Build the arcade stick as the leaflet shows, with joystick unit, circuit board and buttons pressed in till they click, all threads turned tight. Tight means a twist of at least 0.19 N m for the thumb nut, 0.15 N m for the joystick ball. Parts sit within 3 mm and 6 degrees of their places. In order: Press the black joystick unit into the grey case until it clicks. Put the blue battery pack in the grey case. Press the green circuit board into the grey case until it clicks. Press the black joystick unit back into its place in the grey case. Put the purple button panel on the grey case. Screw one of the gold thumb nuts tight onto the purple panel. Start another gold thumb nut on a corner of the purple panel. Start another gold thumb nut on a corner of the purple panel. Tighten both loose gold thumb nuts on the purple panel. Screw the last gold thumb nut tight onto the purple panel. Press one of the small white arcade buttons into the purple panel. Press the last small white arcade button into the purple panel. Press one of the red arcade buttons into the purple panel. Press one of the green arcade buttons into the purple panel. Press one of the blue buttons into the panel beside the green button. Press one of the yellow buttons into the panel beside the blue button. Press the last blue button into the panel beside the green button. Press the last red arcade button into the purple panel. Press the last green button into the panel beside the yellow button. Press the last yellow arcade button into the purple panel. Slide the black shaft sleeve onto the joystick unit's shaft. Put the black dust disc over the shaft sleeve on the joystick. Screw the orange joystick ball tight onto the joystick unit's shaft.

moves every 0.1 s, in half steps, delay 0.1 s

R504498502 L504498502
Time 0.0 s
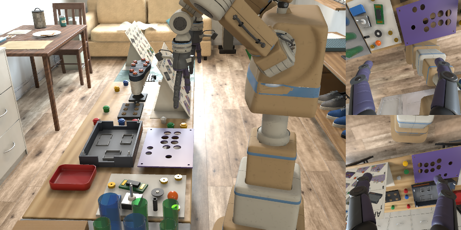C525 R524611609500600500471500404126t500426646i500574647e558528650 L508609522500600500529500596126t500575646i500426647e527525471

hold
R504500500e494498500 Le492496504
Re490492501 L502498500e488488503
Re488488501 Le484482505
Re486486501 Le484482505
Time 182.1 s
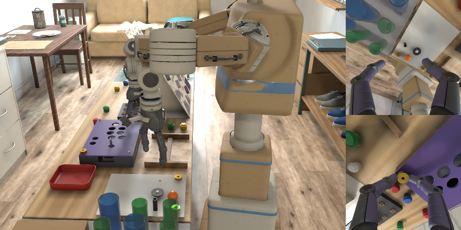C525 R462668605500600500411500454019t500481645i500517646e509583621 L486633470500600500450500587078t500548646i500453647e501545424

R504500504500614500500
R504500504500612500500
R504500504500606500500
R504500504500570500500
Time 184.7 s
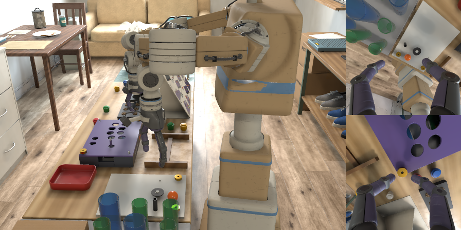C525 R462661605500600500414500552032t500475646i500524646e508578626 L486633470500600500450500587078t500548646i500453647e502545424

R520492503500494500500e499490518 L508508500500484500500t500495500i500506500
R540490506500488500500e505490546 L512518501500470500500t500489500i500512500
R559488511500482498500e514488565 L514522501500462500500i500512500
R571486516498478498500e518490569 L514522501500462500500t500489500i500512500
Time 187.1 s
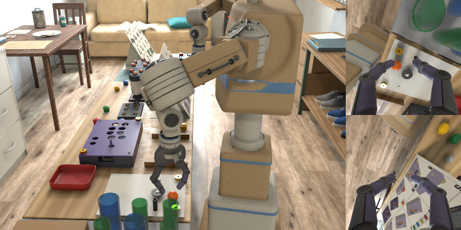C525 R530645649500600500408500462032t500475646i500524646e561556686 L498663470500600499411500454037t500527646i500474646e499566425

L512524499502462502500
L512520499500466500500
L510512499500478500500
L504502500
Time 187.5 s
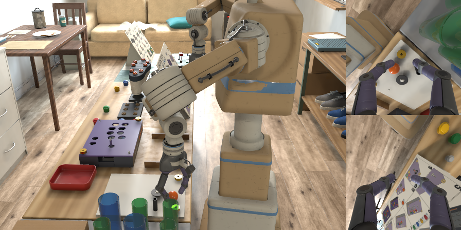C525 R530645649500600500408500462032t500475646i500524646e561556686 L500668470500600500425500434037t500527646i500474646e499568425

L502498500
hold
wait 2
R502498498
R500498498 L502498498
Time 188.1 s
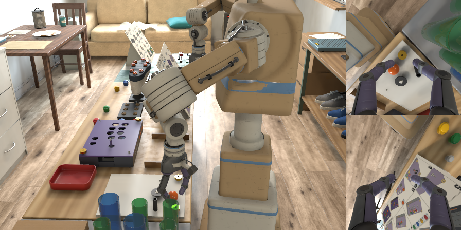C525 R530645649500600500408500462032t500475646i500524646e561556686 L500668470500600500427500432037t500527646i500474646e499569425

R500498498
hold
hold
L504518500
L504536502
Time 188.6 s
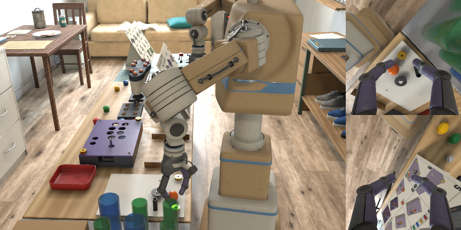C525 R530645648500600500408500462032t500475646i500524646e560556686 L500668470500600500427500432037t500527646i500474646e499569425

L504546504
L504542504
L504530502
L504518500
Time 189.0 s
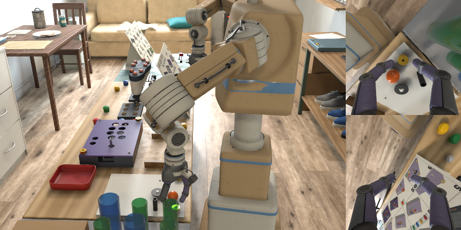C525 R530645648500600500408500462032t500475646i500524646e560556686 L501677471500600499427500432037t500527646i500474646e498574427

hold
hold
hold
Rt500497501i500503501 Lt500495500i500504500
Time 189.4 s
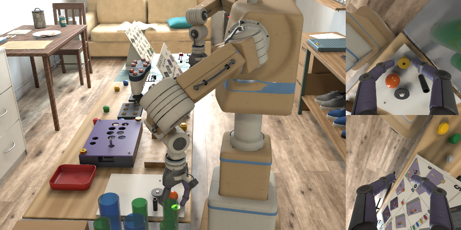C525 R530645648500600500408500462032t500475646i500524646e560556686 L501680471500600500427500432037t500527646i500474646e498576428

hold
Lt500495500i500504500
Lt500495500i500504500
Lt500495500i500504500
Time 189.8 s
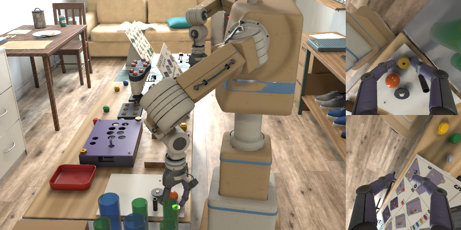C525 R530645648500600500408500462038t500472646i500526647e560556686 L501680471500600500427500432028t500522646i500477646e498576428

Lt500495500i500504500
Lt500499500i500499500
Lt500495498i500507498
Lt500491496i500514495
Lt500487495i500520493
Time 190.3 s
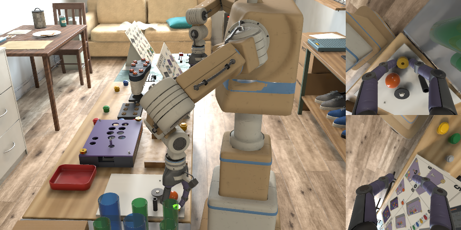C525 R530645648500600500408500462038t500472646i500526647e560556686 L501680471500600500427500432023t500519646i500479646e498575428

R497500490500496500500
R488502473500488500500 L502494500i500519493
R473504454500482500500 L500486500
R461506442500476500500 L500478500
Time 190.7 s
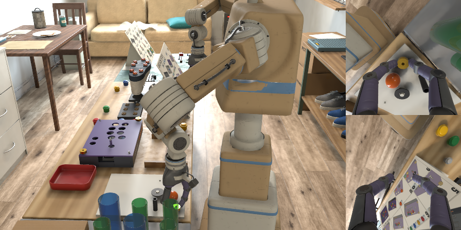C525 R528646645500600500410500457038t500472646i500526647e553556684 L501679471500600500427500432020t500518646i500481646e498575428

R448508431500470500500e400490454 L500464500
R438510426500466500500 L500446500
R428510424500462500500 L493442512500490500500
R422512425498462502500 L482452533500476500500
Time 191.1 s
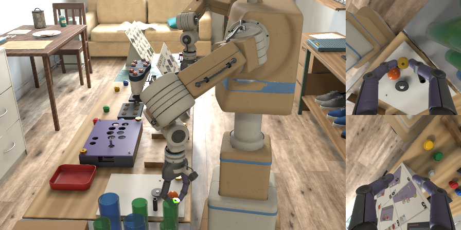C525 R517648633501600500420501441038t500472646i500527647e537555675 L501672471500600500427500432020t500518646i500481646e498571426

R414512431498462502500 L471464550498466500500
R409512439498460502500 L467476558498462500500
R405512442500460502500 L462482562500462500500e452490565
R405512450500460502500 L464486562500462500500e456488562
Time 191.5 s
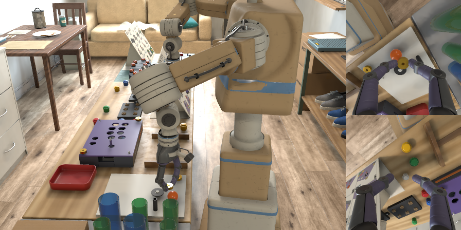C525 R499651618501600500440501420038t500472646i500527647e520557659 L495665480500600499444499417020t500518646i500481646e490568435

R404512458500462502500 L464486562500462500500e462490562
R406510467500464502500 L464486562500462500500e469492558
R413510475500468504500 L464486562502462500500
R425508484500472504500 L464486562502462500500
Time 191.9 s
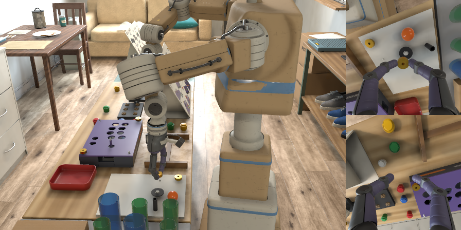C525 R476655607502600500467501406038t500472646i500527647e509559638 L486662494500600499471500404020t500518646i500481646e481566450

R438504490500476504500 L464486562500462500500
R452502495500482502500 L464486560500462502500
R470502500500490502500 L464486562502462502500
R488500501500496502500 L462486564502462502500
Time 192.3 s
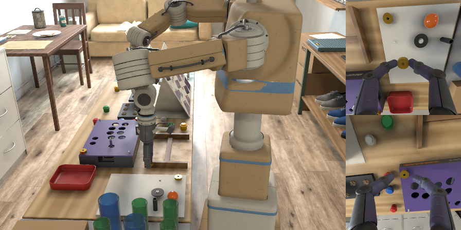C525 R463656605501600500482500402038t500472646i500527647e506561627 L478660507500600500499500400020t500518646i500481646e477565462

L464486562500462500500
L464486562500462500500
L464488562500462502500e494490568
L464488560500462502500e496482572
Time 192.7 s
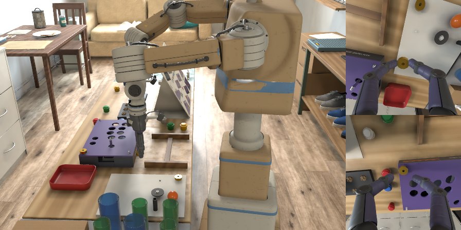C525 R462656605500600500483500401038t500472646i500527647e506561627 L470658519501600500524500403020t500518646i500481646e476565472

L465486558502464502500e498484568
L467486556502466502500e502498562
L471486550502468502500e505498558
L478490541500474500500e507492556
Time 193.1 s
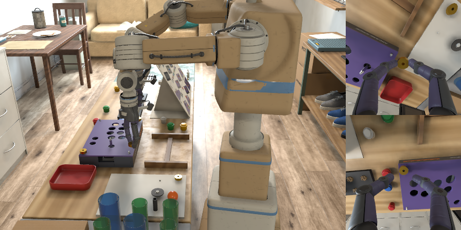C525 R462656605500600500483500401038t500472646i500527647e506561627 L461656533500600500551500414020t500518646i500481646e476562488

L485492525500484502500e506492538
L495496512500492502500e503496522
Le502498506
hold
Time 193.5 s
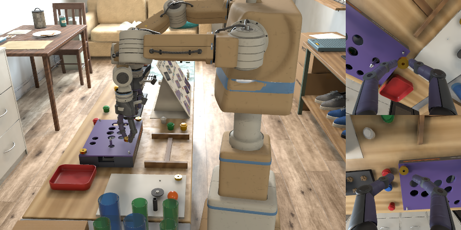C525 R462656605500600500483500401038t500472646i500527647e506561627 L459655538500600500560500420020t500518646i500481646e477561493

hold
hold
hold
R506496500
L502496498
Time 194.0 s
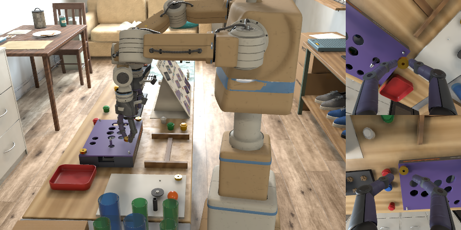C525 R462656605500600500483500401038t500472646i500527647e506561627 L459655537500600500560500420020t500518646i500481646e477561493

hold
hold
hold
L504520500
L506544500500500498500
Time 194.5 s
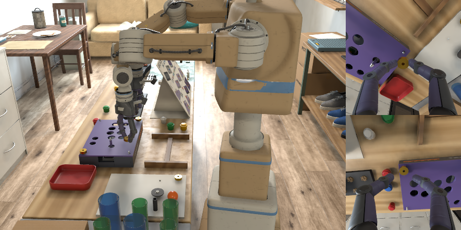C525 R463656605500600500483500401038t500472646i500527647e506561627 L458655537500600500560500420020t500518646i500481646e477562493

L508546500
L504534500
L504522498
L504512500
